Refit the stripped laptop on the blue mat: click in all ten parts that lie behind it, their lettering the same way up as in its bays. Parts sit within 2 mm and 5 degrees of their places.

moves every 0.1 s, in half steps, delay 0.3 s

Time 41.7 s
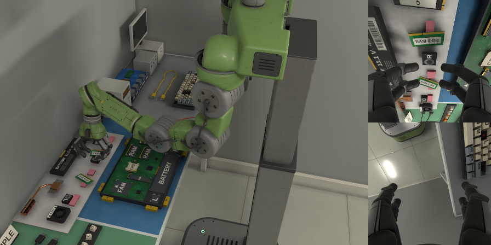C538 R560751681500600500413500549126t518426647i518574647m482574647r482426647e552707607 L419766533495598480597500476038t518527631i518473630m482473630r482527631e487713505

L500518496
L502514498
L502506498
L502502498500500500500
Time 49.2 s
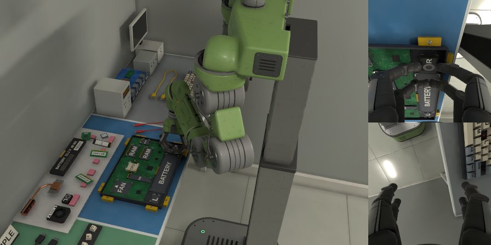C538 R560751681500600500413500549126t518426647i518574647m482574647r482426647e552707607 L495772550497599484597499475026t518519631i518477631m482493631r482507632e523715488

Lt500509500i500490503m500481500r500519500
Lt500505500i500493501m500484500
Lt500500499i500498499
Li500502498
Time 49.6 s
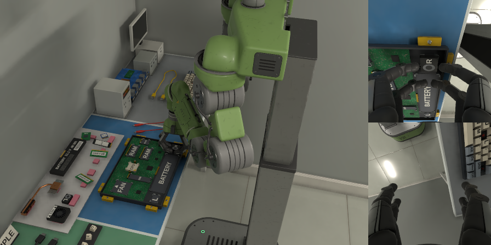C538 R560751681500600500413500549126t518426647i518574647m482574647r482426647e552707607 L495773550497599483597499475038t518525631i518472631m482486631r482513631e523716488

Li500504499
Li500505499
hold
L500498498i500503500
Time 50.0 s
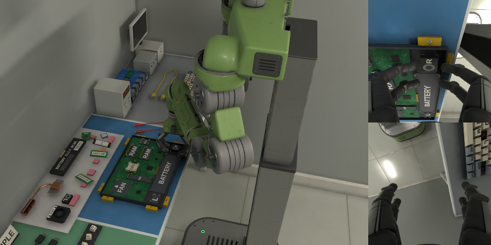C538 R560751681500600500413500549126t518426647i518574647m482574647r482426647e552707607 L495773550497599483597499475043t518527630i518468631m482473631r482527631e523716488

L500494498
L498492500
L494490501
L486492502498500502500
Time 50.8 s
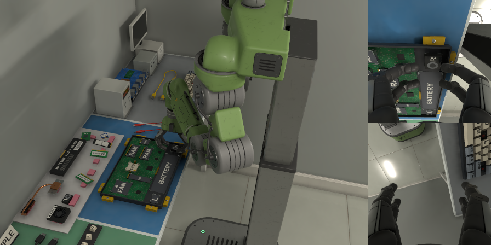C538 R560751681500600500413500549126t518426647i518574647m482574647r482426647e552707607 L492771551496598482597499475038t518527630i518473631m482473631r482527631e522715489

L494520499
L500528498t500500501
L500542496
L501546494
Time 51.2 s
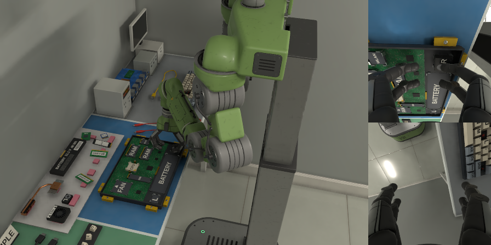C538 R560751681500600500413500549126t518426647i518574647m482574647r482426647e552707607 L488772552495598480597499475038t518527629i518473631m482473631r482527631e520715493

L501542494t500501507
L498526496t500502510
L496504496t500503512
L496490496t500504513e502498502
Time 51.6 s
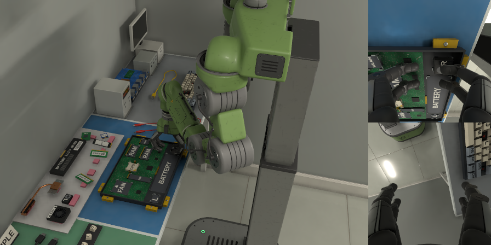C538 R561750680500600500413500549126t518426647i518574647m482574647r482426647e552707607 L489774552497598483596499474036t518525622i518473631m482473631r482527631e520716493

L498486496t500505510e502496502
L501488494t500505508e502496502
hold
Lt500503502
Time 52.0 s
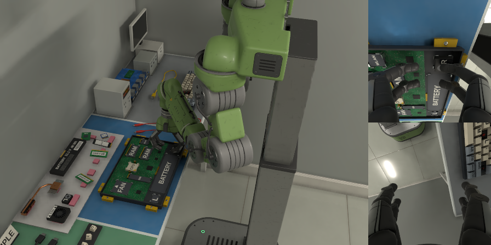C538 R560751681500600500413500549126t518426647i518574647m482574647r482426647e552708607 L488772552497598481597498475037t518526631i518473631m482473631r482527631e520716493

R500498498 Lt500503500
Lt500503499
L492496497500506500500t500497496i500502499m500502499r500498499
L476482495502516500500t500494495i500506498m500505498r500494498
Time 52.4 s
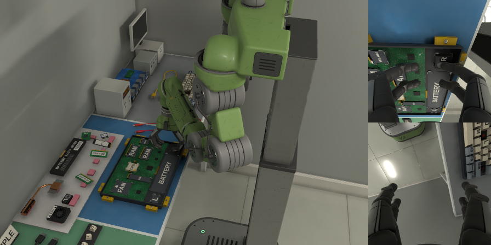C538 R560751681500600500413500549126t518426647i518574647m482574647r482426647e552707607 L488771552496598480597499475039t518528636i518473631m482473631r482527631e520715493

L455478493506528501500t500491494i500509497m500509497r500491497
L435486491508542501500i500508497r500492497
L421494489508552501500t500502501i500497502m500498502r500503502
L411498488510558501500t500504502
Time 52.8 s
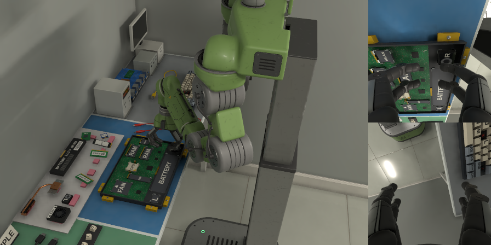C538 R560751681500600500413500549126t518426647i518574647m482574647r482426647e552707607 L484768552494598482594500467032t518524631i518476630m482476629r482524630e520715493

L409500490510560501500r500506502
L407500489510560499500
L405498487510560499500i500499500
L405498487510560497500m500499500
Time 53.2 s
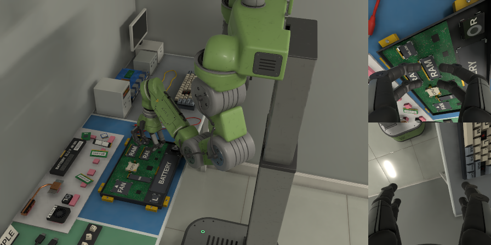C538 R560751681500600500413500549126t518426647i518574647m482574647r482426647e552707607 L466767550489599492574503433032t518524631i518476631m482477630r482524631e517720493

L407498487509560495500
L407498489509560495500
L413500490507556495500
L422500491506550497500
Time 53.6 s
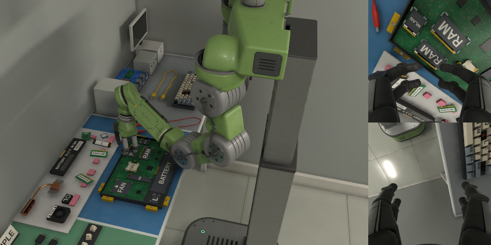C538 R560751681500600500413500549126t518426647i518574647m482574647r482426647e552707607 L445767548491600504537507408034t518525631i518475631m482475631r482525630e509722495

L438504493506540497500
L455510493504530498500
L472510495502520500500
L490504497
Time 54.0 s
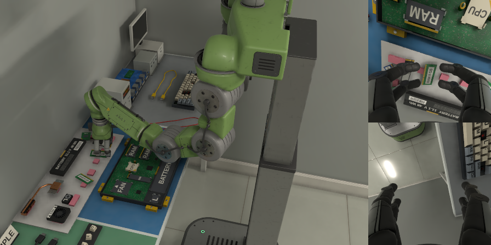C538 R560751681500600500413500549126t518426647i518574647m482574647r482426647e552707607 L426768546499599511499511401034t518525631i518475631m482475631r482525630e494720500

Re500498500 Le498510500
hold
hold
hold
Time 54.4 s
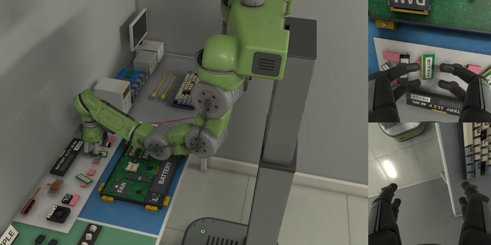C538 R560751681500600500413500549126t518426647i518574647m482574647r482426647e552707607 L421770546502599513487513402034t518525631i518475631m482475631r482525630e487718501

L504512500503502494500
L508524503503502490500
L506528503503502492500
L504522502
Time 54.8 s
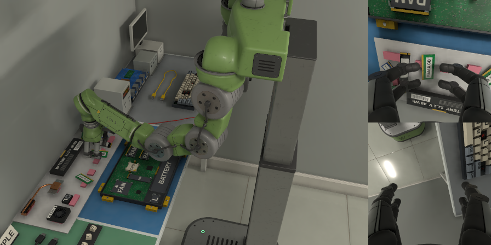C538 R560751681500600500413500549126t518426647i518574647m482574647r482426647e552707606 L421770546502599513487513402034t518525631i518475631m482475631r482525630e487719501

L502512500
hold
L502498498
hold
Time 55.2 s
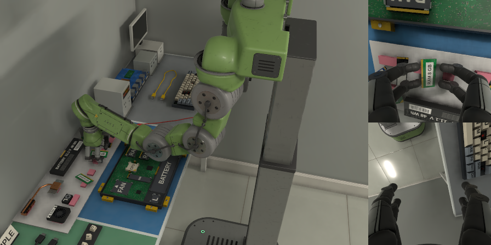C538 R560751681500600500413500549126t518426647i518574647m482574647r482426647e552707606 L422775547507599514486515402034t518525631i518475631m482475631r482525630e486720501

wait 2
Lt500495500i500505500m500505500r500495500
hold
Li500505500m500505500
Lt500497500i500505500m500505500r500495500
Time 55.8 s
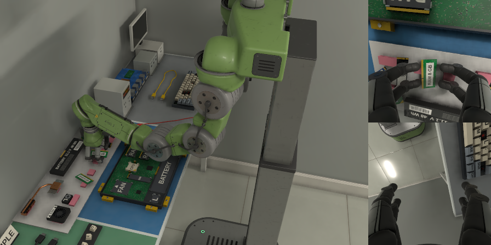C538 R560751681500600500413500549126t518426647i518574647m482574647r482426647e552707606 L422775547507599514486515402034t518525631i518475631m482475631r482525630e486720501

Li500505500m500505500r500495500
L500500498t500498500i500505500m500505500
Lt500497500i500505500m500505500r500495500
L502496498t500497500i500505500m500505500r500495501
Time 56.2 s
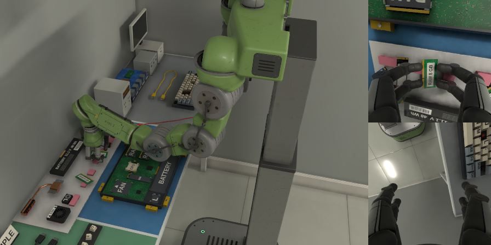C538 R560751681500600500413500549126t518426647i518574647m482574647r482426647e552707606 L422775547507599514486515402024t518520631i518480631m482480631r482520630e486720501

L504484498498498500500t500496500i500505500m500500499
L506470499498494500500t500496500i500505500m500499500r500495500
L520458498498482500500t500496500i500505500m500498500r500494500
L538454498498466500500t500496499i500505499r500494499
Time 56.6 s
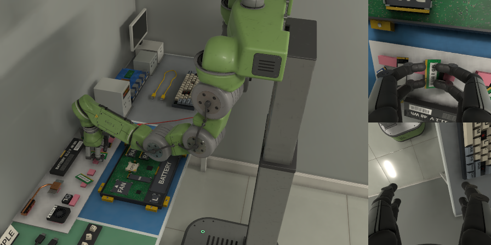C538 R560751681500600500413500549126t518426647i518574647m482574647r482426647e552707606 L422775547507599514486515402014t518517631i518486631m482486631r482514631e486720501

L557468498496452500500t500496500i500505500r500495500
L568484500492442499500t500496500i500504500r500496500
L572496502492436499500t500496500r500497500
L572500502494436499500t500496500
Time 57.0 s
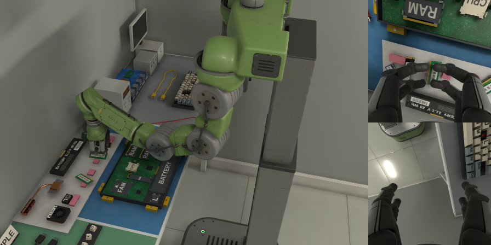C538 R560751681500600500413500549126t518426647i518574647m482574647r482426647e552707606 L426767547504599514500514401004t518512631i518492631m482485631r482508631e490719501

L570502500494436497500t500495500e550506484
L570502500493436495500t500498498i500505497m500504498r500496498e544502485
L570502500493436495500m500505498e540498484
L570504502494434495500t500499498
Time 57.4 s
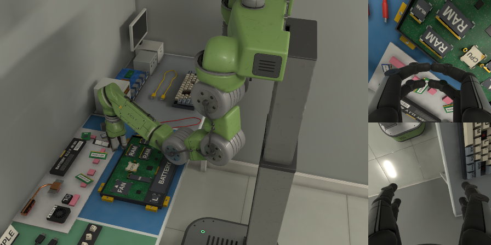C538 R560751681500600500413500549126t518426647i518574647m482574647r482426647e552707607 L442765548499600509545509411000t518508631i518494631m482485631r482504631e503720497

L570508502494436495500
L566512499494440495500i500504498
L550522500496456496500
L530530499500472496500
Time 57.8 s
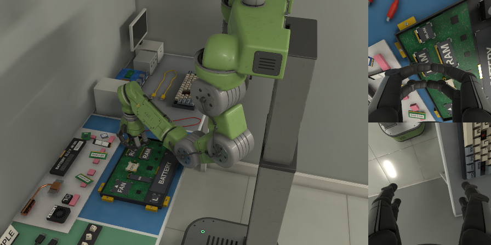C538 R560751681500600500413500549126t518426647i518574647m482574647r482426647e552706606 L457766548498600503582504443000t518508631i518495631m482488629r482502629e512720493

L514522498500486498500i500503498
Lt500498499
hold
hold
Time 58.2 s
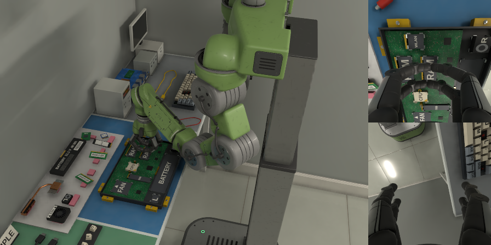C538 R560751681500600500413500549126t518426647i518574647m482574647r482426647e552706606 L468771548500600500597500474000t518508631i518495631m482488629r482502629e517719490

L482484498502516500500t500500499i500501499m500501500r500501500
L462472496502534502500t500508500i500492500m500495501r500510501
L446478494504548504500t500515500i500482500m500489501r500520501
L435492491504558504500t500517502i500480500m500487501r500521501
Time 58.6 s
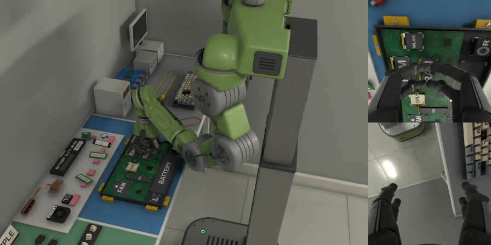C538 R560751681500600500413500549126t518426647i518574647m482574647r482426647e552706606 L468771548500600500597500474000t518508631i518495631m482488629r482502629e517719490

L431496490504562504500
L430498492504564504500t500505501
L430498492504564504500t500501499
L430498492504564504500t500499498i500499500
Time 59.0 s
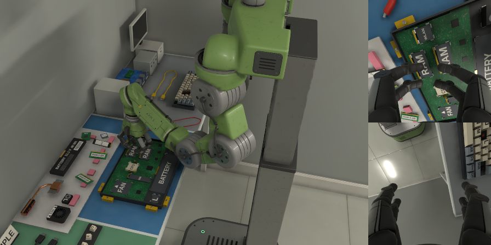C538 R560751681500600500413500549126t518426647i518574647m482574647r482426647e552706606 L455767547498600503580503440028t518523632i518479631m482478631r482520631e512719493

L430496492506564505500i500501500
Re500498500 L431498490506562503500i500501500e450504514
L433498490506562503500
L434502493506560503500
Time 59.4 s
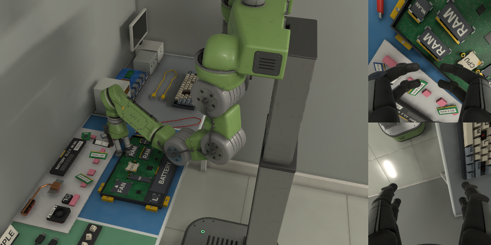C538 R560751681500600500413500549126t518426647i518574647m482574647r482426647e552706606 L439767546499600507542507409035t518525631i518474631m482475631r482525631e503720497

L448508494506548503500
L464516494504534502500
L482510496502520502500
L496502498
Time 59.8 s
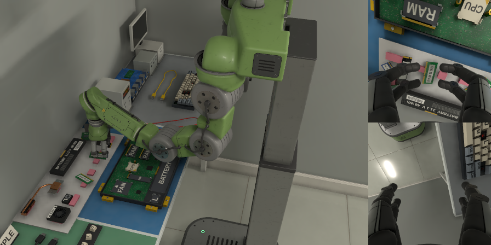C538 R560751681500600500413500549126t518426647i518574647m482574647r482426647e552706606 L424768545502599511498511401034t518525630i518475631m482475631r482525631e491719500

Re500510502 Le500498500
hold
hold
L504510500490500503500
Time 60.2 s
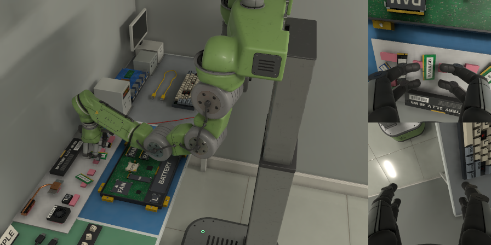C538 R560751681500600500413500549126t518426647i518574647m482574647r482426647e552706606 L421770545503599512485512402034t518525630i518475631m482475631r482525631e486719501

L506522501481500504500
L506524501486500502500
L504520500494500501500
L500510498
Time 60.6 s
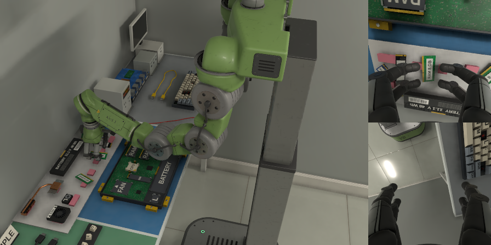C538 R560751681500600500413500549126t518426647i518574647m482574647r482426647e552707607 L421772545502600507485507401034t518525630i518475631m482475631r482525631e487719502

hold
L502500496
hold
hold
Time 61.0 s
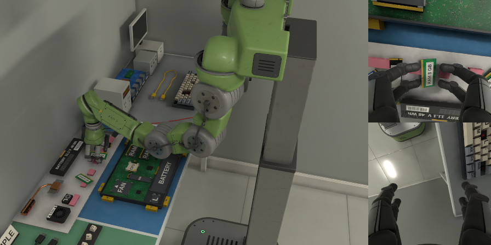C538 R560751681500600500413500549126t518426647i518574647m482574647r482426647e552707607 L421775545501600502485502401034t518525630i518475631m482475631r482525631e487719504

hold
L500498498t500495500i500505500m500505500r500495500
L500498498500500498500
Li500505500m500505500r500495500
Lt500498500i500505500m500505500r500495500
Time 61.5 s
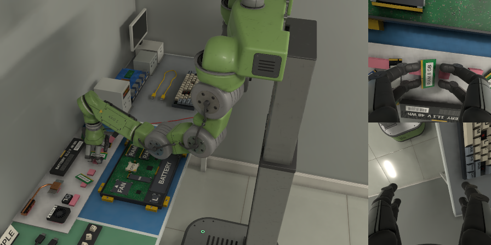C538 R560751681500600500413500549126t518426647i518574647m482574647r482426647e552707607 L422775545501600502485502401034t518525630i518475631m482475631r482525631e487719503

Lt500498500i500505500m500505500r500495500
Lt500498500i500505500m500505500r500495500
Lt500497500i500505500m500505500r500495500
L502496498t500496500i500505500m500505500r500495500
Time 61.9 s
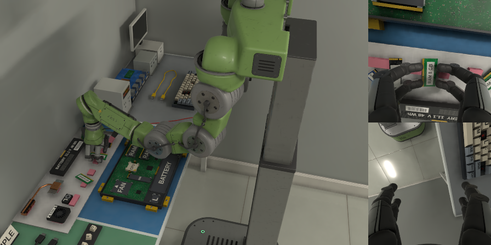C538 R560751681500600500413500549126t518426647i518574647m482574647r482426647e552707607 L422775545502600502485502401022t518520630i518481631m482481631r482519631e486719504

L502484498500498500500t500496500i500505500m500505500r500495500
L508470499500494500500t500496500i500505500m500505500r500495500
L524460501498480500500t500496500i500505500m500505500r500495500
L542458503498464500500t500496500i500505500m500505500r500495500
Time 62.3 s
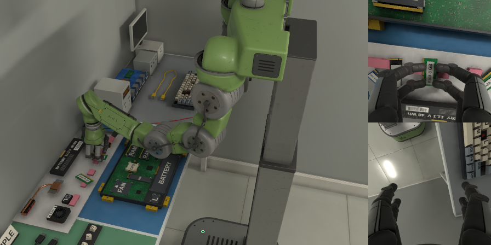C538 R560751681500600500413500549126t518426647i518574647m482574647r482426647e552707607 L422775545502600502485502401013t518516630i518487631m482487631r482513631e486719504

L556472502500450500500t500496500i500505500m500505500r500495500
L566486501500440500500t500496500i500504500m500504500e548508485
L572496504498436500500t500496500e548510485
L572500504498436500500t500495500m500503499
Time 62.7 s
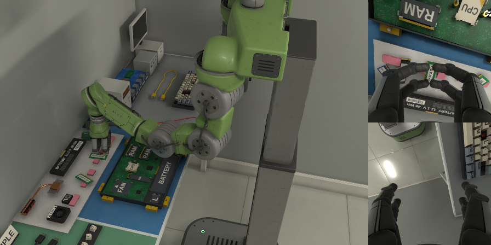C538 R560751681500600500413500549126t518426647i518574647m482574647r482426647e552707607 L428767546501600502505502400002t518511630i518493631m482492631r482507631e490717503

L572500504498436498500t500500499r500498498
L572500504500434498500t500498498i500505497m500505497r500494497
L570500504500434498500i500505497m500506497
L570500504500436498500
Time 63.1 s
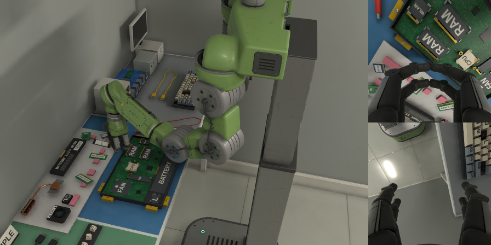C538 R560751681500600500413500549126t518426647i518574647m482574647r482426647e552707607 L443766547500600501551501414000t518507631i518494631m482493632r482507632e501719499

L570504504498438498500
L566512503498442498500
L548522501500456498500m500504497r500496497
L530528499500472500500t500498499
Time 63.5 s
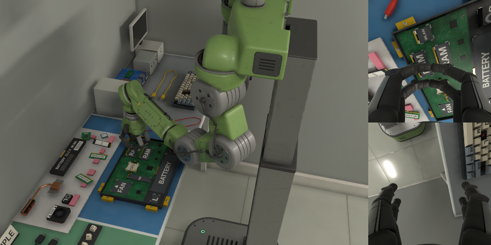C538 R560751681500600500413500549126t518426647i518574647m482574647r482426647e552707607 L459766548500600501586501448000t518508630i518496631m482494631r482506631e511717494

Re500498500 L514520500500486500500e507514495
hold
Li500503498
hold
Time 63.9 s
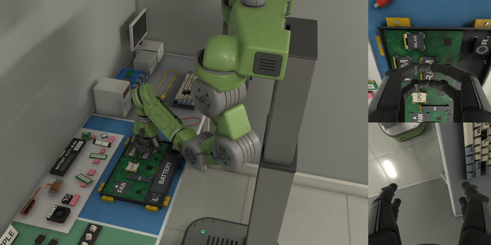C538 R560751681500600500413500549126t518426647i518574647m482574647r482426647e552707607 L468771549500600500597500475000t518508630i518496631m482494631r482506631e517717490

L498498498500504500500t500499499m500503498r500497498
L480486496498516502500t500503500i500497499m500497499r500503499
L458476495496532504500t500511500i500486500m500487500r500513500
L436480499491548507500t500516500i500480500m500480500r500520500
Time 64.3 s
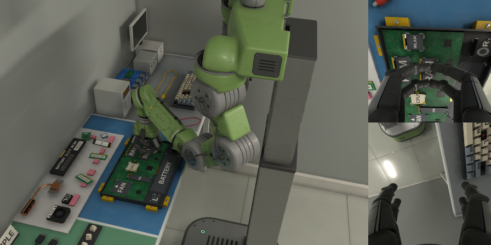C538 R560751681500600500413500549126t518426647i518574647m482574647r482426647e552707606 L468771549500600500597500476000t518508630i518496631m482494631r482506631e517719490

L420490497489560509500t500514501i500482501
L414496496489566509500
L414498496489566511500t500503500m500496500r500504500
L414496496490566513500m500499500
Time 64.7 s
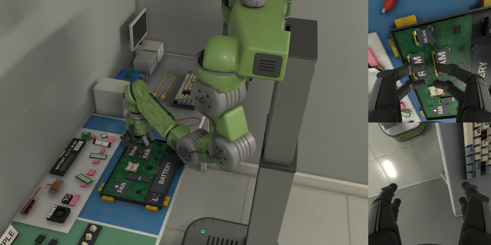C538 R560751681500600500413500549126t518426647i518574647m482574647r482426647e552707606 L457768548496600496586501449023t518521630i518482630m482481631r482519631e513718494

L414496494492568513500
L414496494496568516500
L416498494498566518500t500499500m500501500r500499500
L416498494498564518500
